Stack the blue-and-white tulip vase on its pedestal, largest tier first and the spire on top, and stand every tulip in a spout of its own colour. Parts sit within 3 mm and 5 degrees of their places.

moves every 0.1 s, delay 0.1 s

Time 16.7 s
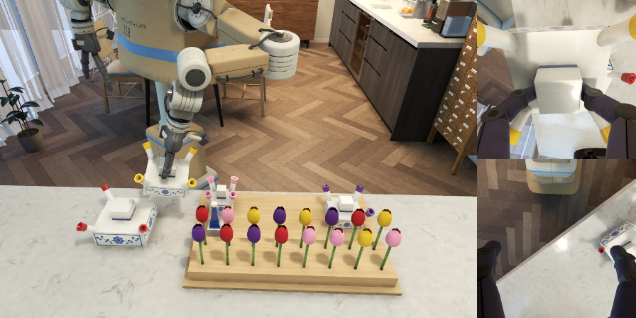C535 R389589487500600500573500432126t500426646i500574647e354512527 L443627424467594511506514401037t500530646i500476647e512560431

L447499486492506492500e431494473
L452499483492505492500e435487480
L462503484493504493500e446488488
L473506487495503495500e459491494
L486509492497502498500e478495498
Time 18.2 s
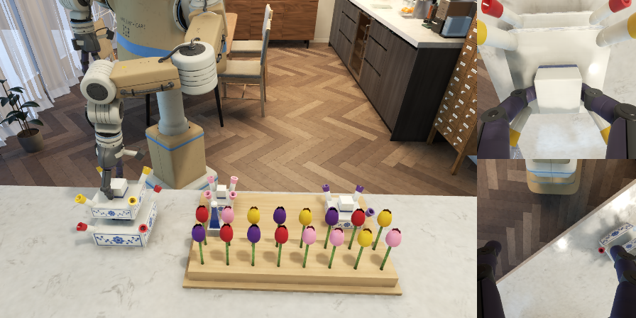C535 R389589487500600500573500432126t500426646i500574647e354512527 L416637414487599501496500400037t500530646i500476647e475555421

L501506502e495500500
L500505502e496498500
L500504502e497499500
L500501502e497500500
Le498499500
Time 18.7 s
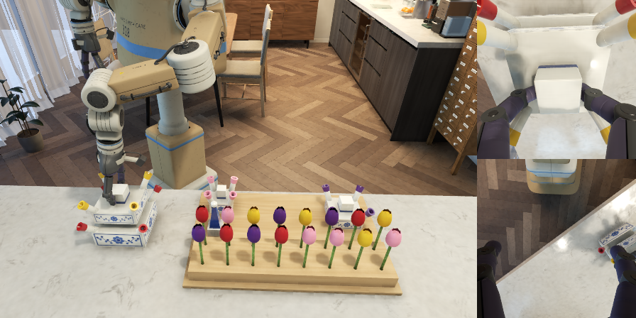C535 R389589487500600500573500432126t500426646i500574647e354513527 L416641414487599501496501400037t500530646i500476647e474554421

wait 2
L500498502t500479494i500531487
Lt500493498i500511497
Lt500501500i500499500
Lt500503500i500497500
Lt500504500i500495500
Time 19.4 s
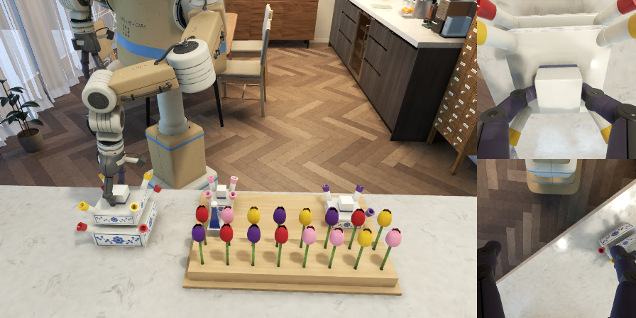C535 R389589487500600500573500432126t500426646i500574647e354512527 L416641414487599501496500400042t500532646i500474647e474554421

Lt500510500i500487500
Lt500508500
Lt500502500i500492500
L501497502
L501489502i500500499
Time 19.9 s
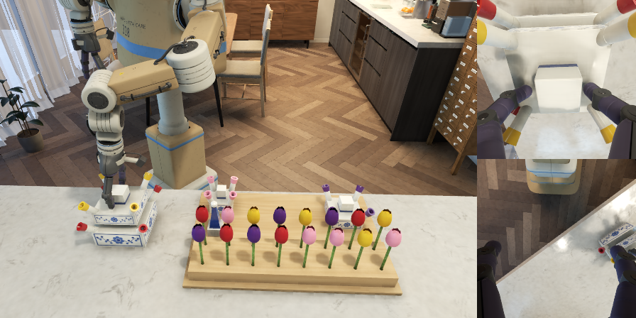C535 R389589487500600500573500432126t500426646i500574647e354512527 L416641414487599501496500400060t500539646i500462647e474554421

L501479502i500501500
L506471501e505477497
L515470501500499500500e513472497
L532472499e530473499
L547477498500498500500e545480502
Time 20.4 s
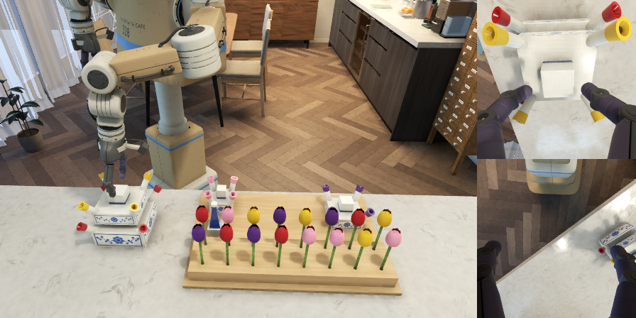C535 R389589487500600500573500432126t500426646i500574647e354512527 L422628413487599500497500400058t500538646i500463647e482543420

L555484498500495500500
L558488498499491501500
L557493497499488501500
L556495497498485501500
L557497498498483502500
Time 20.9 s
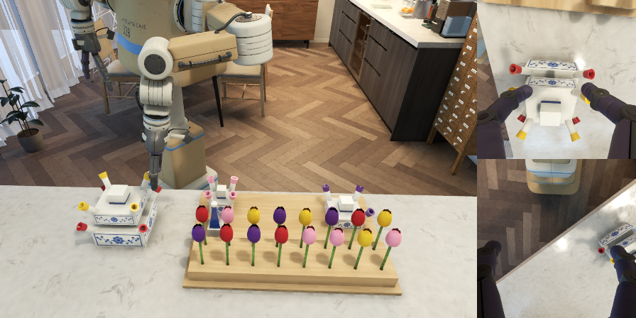C535 R389589487500600500573500432126t500426646i500574647e354513527 L452624411485599496515498401058t500538646i500463647e511542428

L557498498498482502500
L558499498499481501500
L557500498499481501500
L557501499499481501500
L557502500499481501500
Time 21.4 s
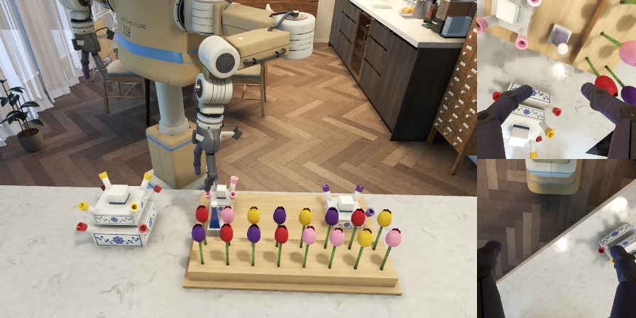C535 R389589487500600500573500432126t500426646i500574647e354513527 L482624409484598488547497412058t500538646i500463647e535544447

L558504501499481501500
L558504501499482500500
L558505501499482500500
L557505502499481500500
L556506504500481500500
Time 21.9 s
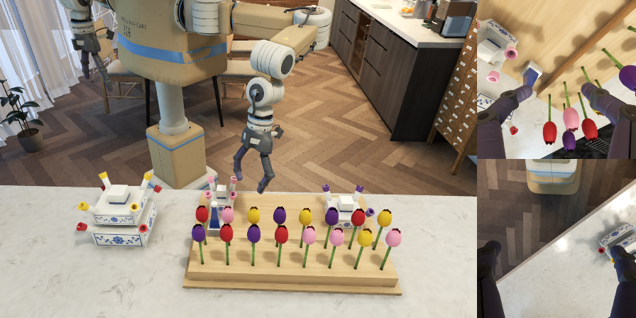C535 R389589487500600500573500432126t500426646i500574647e354513527 L512627409487598482573497432058t500538646i500463647e546544466

L557507505500481500500
L556508506500482500500
L556509508500481500500
L555510510501481500500
L554510512501480500500
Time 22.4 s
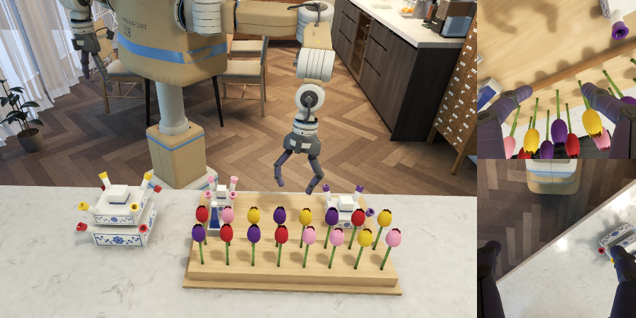C535 R389589487500600500573500432126t500426646i500574647e353513527 L542632412493598481592499460058t500538646i500463647e549544476

L553511513501480500500e501505504
L552512515501480499500e501507501
L549513516501483499500e499509499
L544513518502486499500
L535512516501490499500
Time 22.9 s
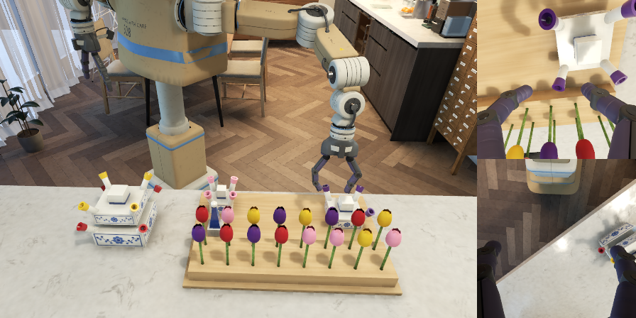C535 R389589487500600500573500432126t500426646i500574647e353513527 L568640419498598482600500491058t500538646i500463647e549547477

L526511513500494499500
L514511509500497500500
L504510505e497512494
L500506502
L499501502500500499500
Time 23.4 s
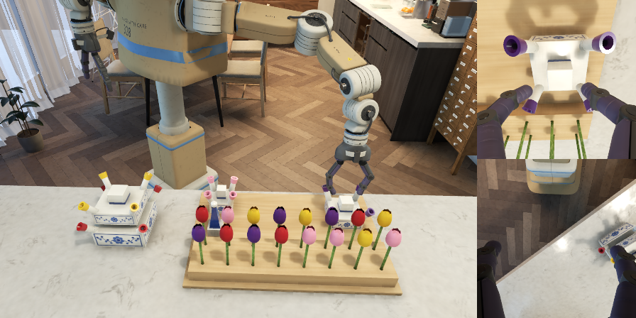C535 R389589487500600500573500432126t500426646i500574647e353513527 L575646422499598482600500497058t500538646i500463647e548551476

hold
hold
hold
hold
L501506501
L502513500500500501500
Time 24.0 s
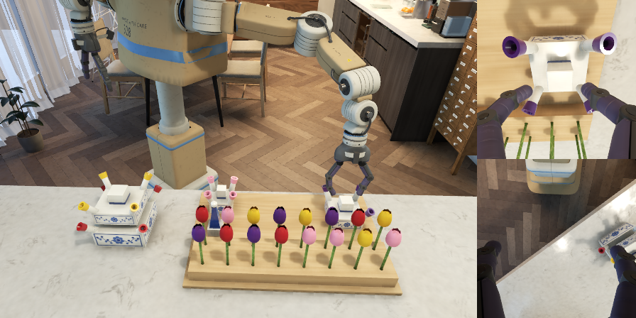C535 R389589487500600500573500432126t500426646i500574647e353513527 L575646422500598482600499497058t500538646i500463647e548552475

L502516499
L501515501
L500513502
L499509503
L499504502
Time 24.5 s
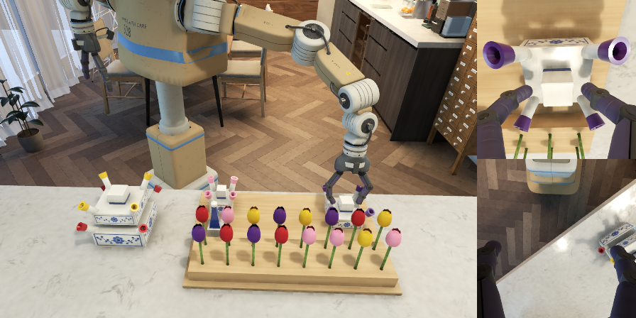C535 R389589487500600500573500432126t500426646i500574647e353513527 L576655422499598483600500497058t500538646i500463647e546557471

hold
hold
hold
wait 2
L498498503
hold
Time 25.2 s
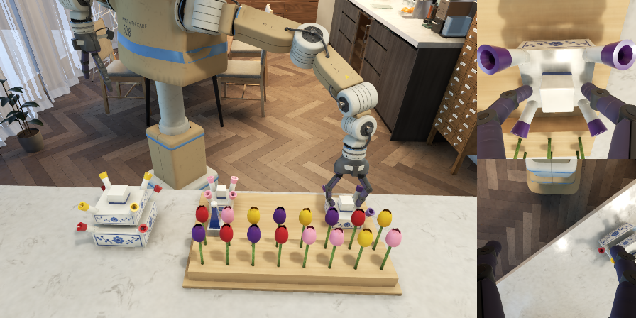C535 R389589487500600500573500432126t500426646i500574647e353513527 L576656421499598483600500497058t500538646i500463647e546558471

hold
hold
Lt500495500i500505500
hold
Lt500495500i500505500
L499498503t500495500i500505500
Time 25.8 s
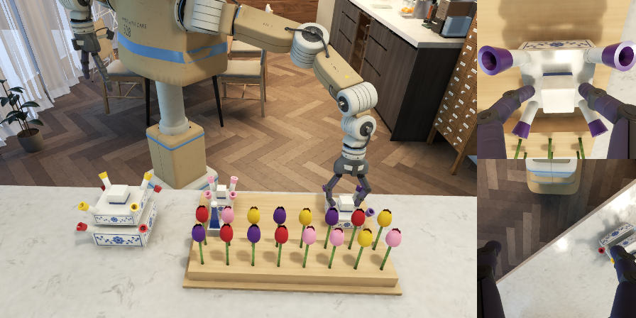C535 R389589487500600500573500432126t500426646i500574647e353513527 L576656422499598483600500497049t500533646i500467647e546558471

Lt500495500i500505500
Lt500495500i500506500
Lt500495500i500506500
Lt500495500i500506500
Lt500500501i500506500
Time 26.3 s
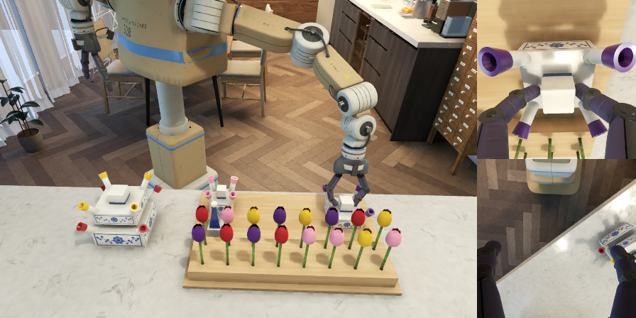C535 R389589487500600500573500432126t500426646i500574647e353513527 L576656422499598483600500497035t500527646i500475647e546558471

Lt500501500i500506500
Lt500494499i500508498
L499498502t500482494i500521491
Lt500473489i500533483
Lt500472487i500537480
L499493502t500472488
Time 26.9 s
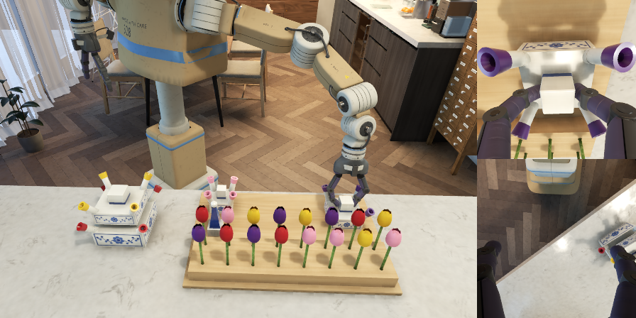C535 R389589487500600500573500432126t500426646i500574647e353513527 L576656422499598483600500497029t500524646i500478646e546558471

L499484502i500538480
L495479502
L490476501500500501500
L480475499501501503500
L467472497501501505500
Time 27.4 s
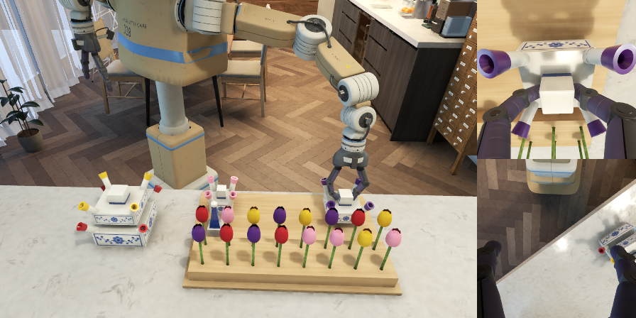C535 R389589487500600500573500432126t500426646i500574647e353513527 L572647421498599483600502497029t500524645i500478646e548552475

L456471495501501507500
L450472495501501508500
L448475496501501508500
L446476497501501508500
L444477497501501508500e500494497
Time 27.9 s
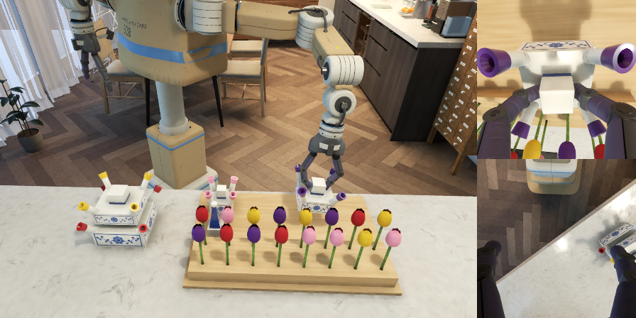C535 R389589487500600500573500432126t500426646i500574647e353513527 L547634418486598485599513495029t500524645i500478646e550547479

Re504500499 L445480497501501507500e499489491
Re504499499 L443481497501501506500e498491488
L444482498501501505500e497492487
L443483498501501504500e495492483
L443484499e495496479
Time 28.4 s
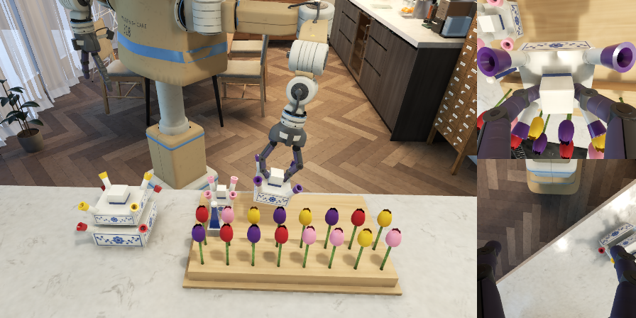C535 R389589487500600500573500432126t500426646i500574647e353512527 L518625416478597487597522494029t500524645i500478646e549542474

L442485499500500502500
L441485499500500502500e490505471
L442486499e486507465
L442486499500500500500
L443487500
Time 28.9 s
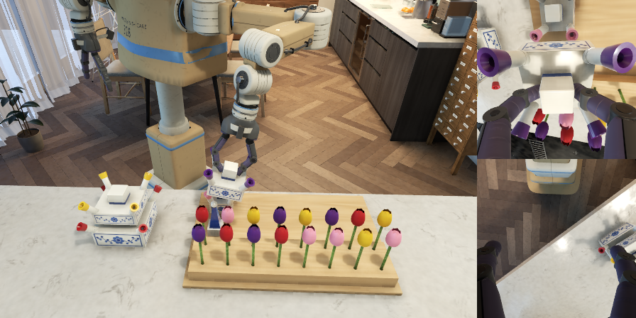C535 R389589487500600500573500432126t500426646i500574647e354512527 L488619414477596487597522494029t500524645i500478646e542544458

L442489501500500499500
L441489501499500498500
L440489501499499497500
L441491501499499496500
Re503500499 L440492502499499495500e434489457
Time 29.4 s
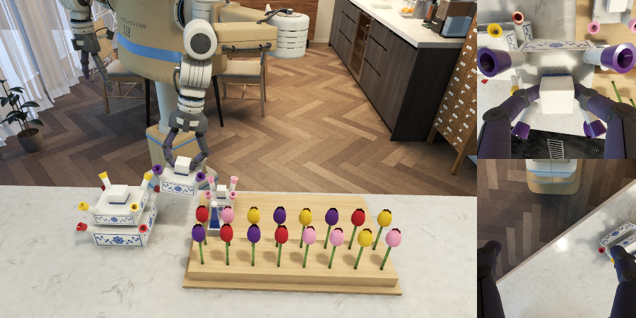C535 R389589487500600500573500432126t500426646i500574647e354512527 L458615413482597486598517495029t500524645i500478646e520542434

L439493503499499494500e427481464
L441493503498499493500e424474474
L442495504498499493500e421472484
L446497504498499494500e424471496
L452499504499500495500e433477503
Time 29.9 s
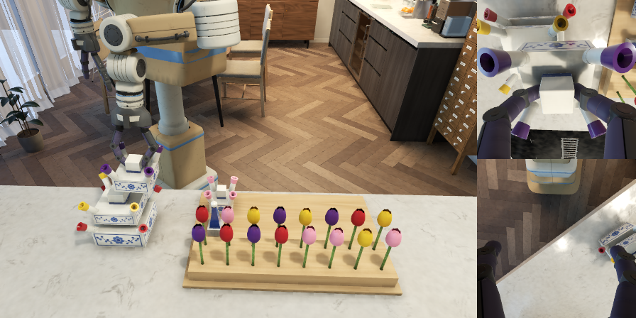C535 R389589487500600500573500432126t500426646i500574647e354512527 L427614414495599484600504497029t500524645i500478646e480529422

L464502503499500496500e448485507
L478506503e465495506
L489510502
L498509503
hold
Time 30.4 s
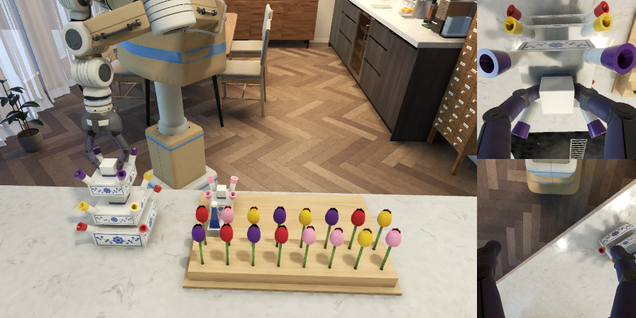C535 R389589487500600500573500432126t500426646i500574647e354512527 L417618414499599483600501497029t500524645i500478646e465526423

hold
hold
L500503502499500500500
L502508502498500500500
L502511502
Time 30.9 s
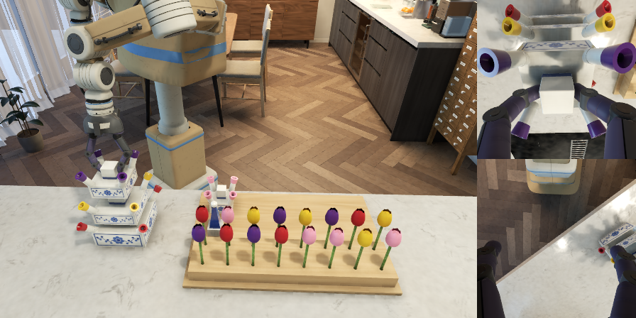C535 R389589487500600500573500432126t500426646i500574647e354512527 L417621414499598482600501497029t500524645i500478646e465528423

L501510502
L501509502
L500506502
L500503503
hold
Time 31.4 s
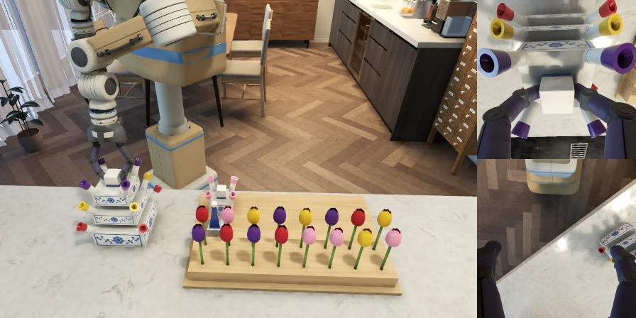C535 R389589487500600500573500432126t500426646i500574647e354512527 L417626414499598482600501497029t500524645i500478646e464531423

hold
L500498502t500486495i500521492
Lt500501500i500501500
Lt500502500i500498500
Lt500504500i500496500
Lt500509500i500489500
Lt500511500i500488500
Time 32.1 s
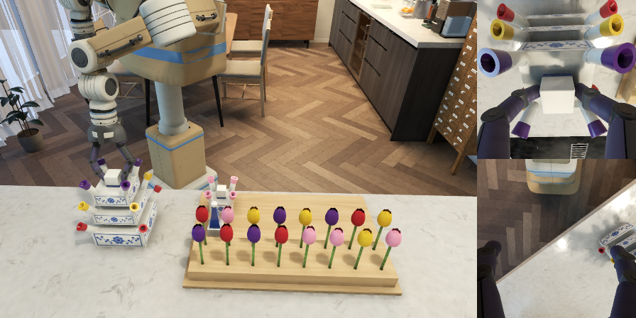C535 R389589487500600500573500432126t500426646i500574647e354512527 L417626414499598482600501497036t500528646i500475647e464531423

Lt500506500i500492500
Lt500501500
L500494502
L500485502
L502478501
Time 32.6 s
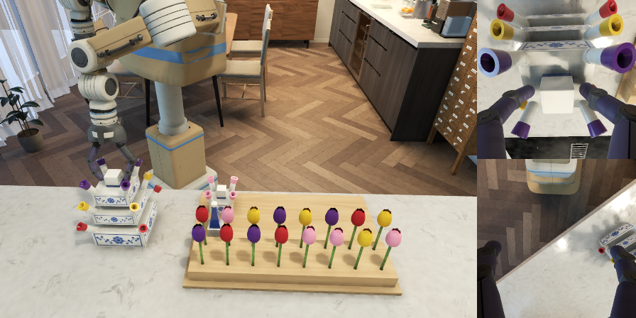C535 R389589487500600500573500432126t500426646i500574647e354512527 L417625414499598482600501497052t500535646i500466647e465530423

L505477501500502499500
L512477501501506498500
L520478500502511498500
L525481499502515497500e526488500
L528486500503518496500e526491501
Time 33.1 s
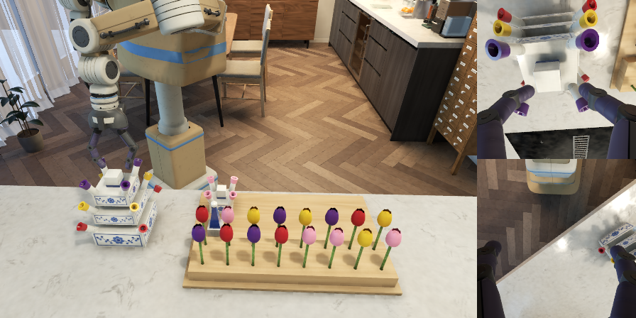C535 R389589487500600500573500432126t500426646i500574647e354512527 L423614414498599483599499486052t500535646i500466647e474524423

L528491501503519496500e524496501
L528496502503519496500
L528500504503519496500
L529503505503519496500
L530506506503519496500
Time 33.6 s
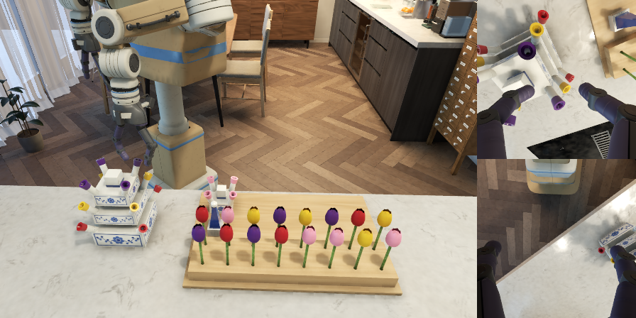C535 R389589487500600500573500432126t500426646i500574647e354512527 L438612414500599489588495453052t500535646i500466647e488524424

L530508507503519496500
L529510508503519496500
L528512509503519496500
L528514511503519495500
L527515512503519496500
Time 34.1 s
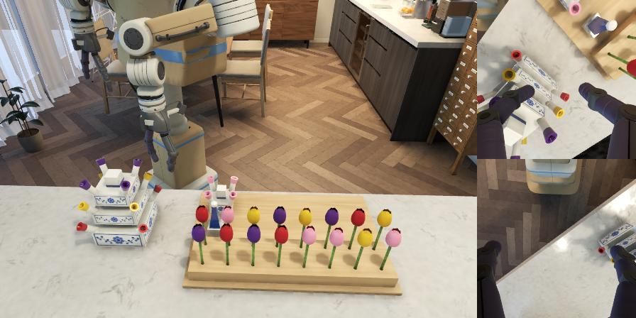C535 R389589487500600500573500432126t500426646i500574647e354512527 L453618417504600494566493425052t500535646i500466647e500529425

L527515513503519496500
L526515513503519496500
L526516513503519496500e512507504
L525516514503519496500
L524516515503518496500
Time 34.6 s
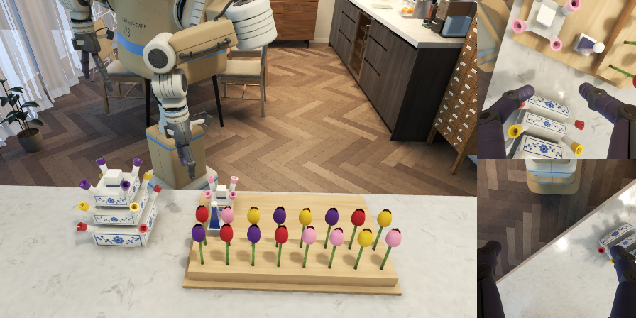C535 R389589487500600500573500432126t500426646i500574647e354512527 L467627423509600498536495407052t500535646i500466647e508534427

L524516516503518495500
L524517516503518496500
L525518517503518496500
L524519518502515497500e514516506
Re503501499 L520517516501510498500e513516507
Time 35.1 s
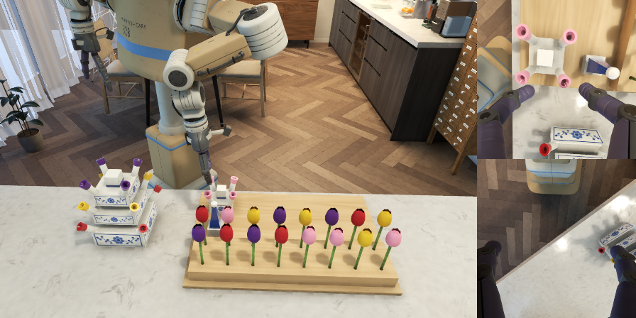C535 R389589487500600500573500432126t500426646i500574647e354512527 L480637431516599499504499400052t500535646i500466647e514541430

L515514512501506499500e509512506
Re502501498 L507512507e502508501
L502509503
L499504502
hold
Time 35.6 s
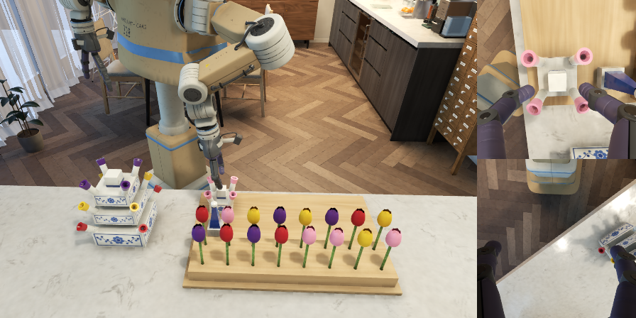C535 R389589487500600500573500432126t500426646i500574647e354513527 L485644435517599499496500400052t500535646i500466647e516545431

hold
hold
hold
hold
L501498501
hold
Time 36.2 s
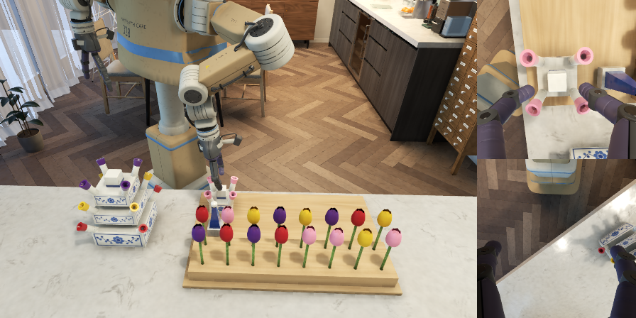C535 R389589487500600500573500432126t500426646i500574647e354513527 L485644435517599499496500400052t500535646i500466647e516545431

hold
hold
L500507501500500499500
L499515501e492508496
L499519501e493512497
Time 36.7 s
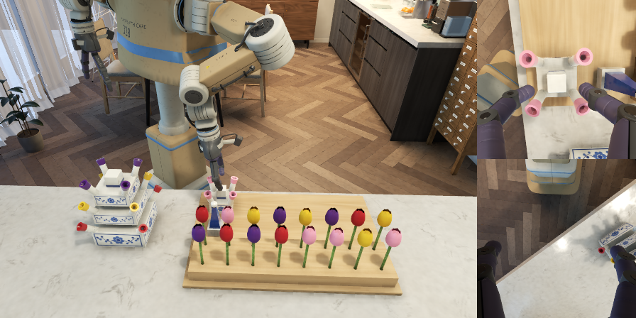C535 R389589487500600500573500432126t500426646i500574647e354513527 L486646434518598499496500400052t500535646i500466647e514546430

L500519502e494511498
L500516502e494509498
L500511502e496507499
L500506502e498505500
L500501502
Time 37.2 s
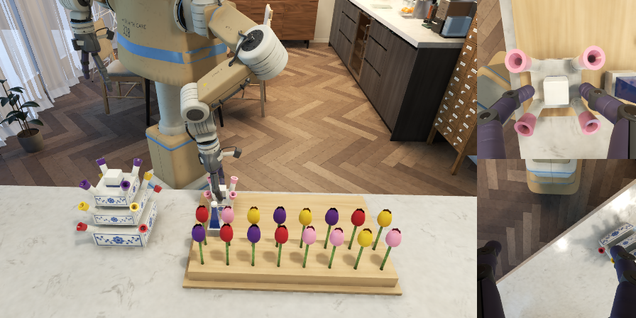C535 R389589487500600500573500432126t500426646i500574647e354513527 L486655434518598500497500400052t500535646i500466647e512550429

hold
hold
Lt500495500i500505500
hold
Li500505500
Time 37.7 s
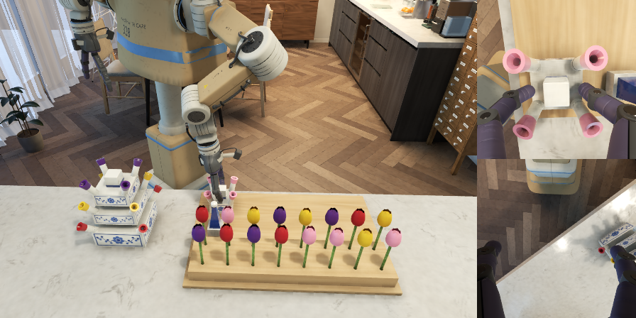C535 R389589487500600500573500432126t500426646i500574647e354513527 L486655434518598499496500400046t500531646i500469647e512550429

Lt500495500i500505500
Li500505500
Lt500496500i500505500
Lt500496500i500505500
Lt500496500i500505500
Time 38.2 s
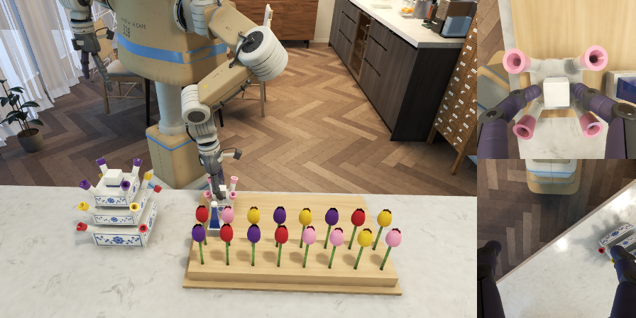C535 R389589487500600500573500432126t500426646i500574647e354513527 L486655434518598499496500400034t500526646i500475647e512550429

Lt500496500i500505500
Lt500496500i500505500
Lt500496500i500505500
Lt500501500i500501500
Lt500491497i500515495
Lt500481492i500529486
Lt500473488i500538479
Li500536480
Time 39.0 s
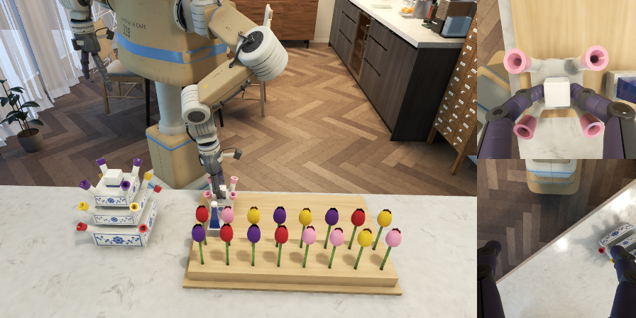C535 R389589487500600500573500432126t500426646i500574647e354513527 L486655434518598499496500400022t500520645i500482646e512550429

L500493502t500474488i500537480
L500485502
L496475500
L491467498
L483461496
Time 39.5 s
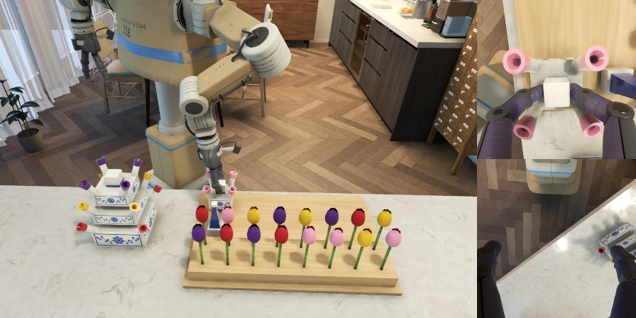C535 R389589487500600500573500432126t500426646i500574647e354513527 L484647434517598499496500400021t500520645i500482646e514548430

L473456492
Re503500499 L467454490501500499500e473476486
L464452488502500499500e466466487
L464453488502500499500e465461490
L464454489502501499500e465460494
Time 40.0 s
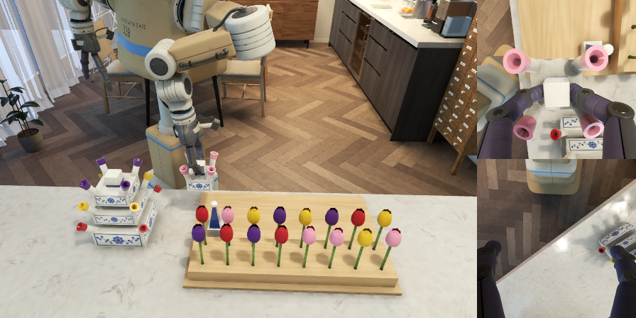C535 R389589487500600500573500432126t500426646i500574647e354512527 L468624428518598501496502400021t500520645i500482646e502534425

L463456489501501499500e463458498
L462456488e460453504
L461458488e460458508
L459460488e458464511
L455466488e455471512
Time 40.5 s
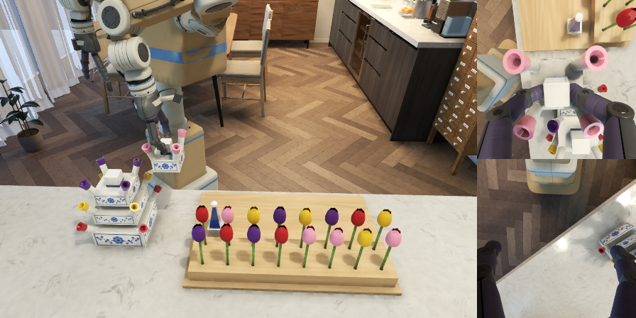C535 R389589487500600500573500432126t500426646i500574647e354512527 L448603421519598502496503400021t500520645i500482646e482512427

L451474488e451481511
L449485489499500501500
L450499491498499501500
L456508492497499501500
L468513495
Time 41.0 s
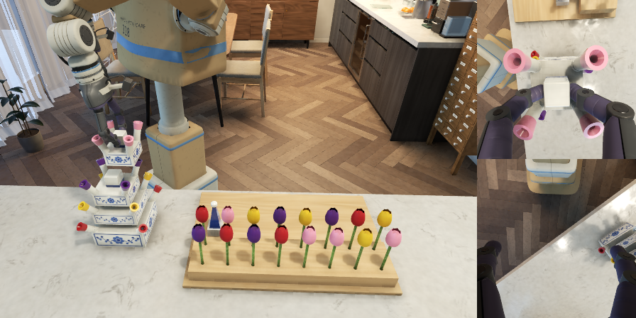C535 R389589487500600500573500432126t500426646i500574647e354512527 L422598414519598501497501400021t500520645i500482646e457509432

L480515498
L492514501499500501500
L499510502
hold
hold
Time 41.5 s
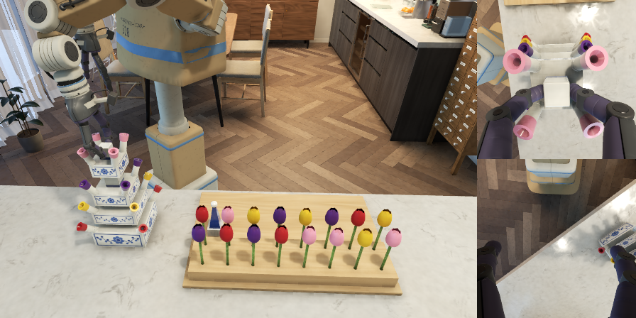C535 R389589487500600500573500432126t500426646i500574647e354512527 L417604413518598500497500400021t500520645i500482646e452513432

hold
L500503502500500501500
L500509503
L501511502499500501500
L500510502
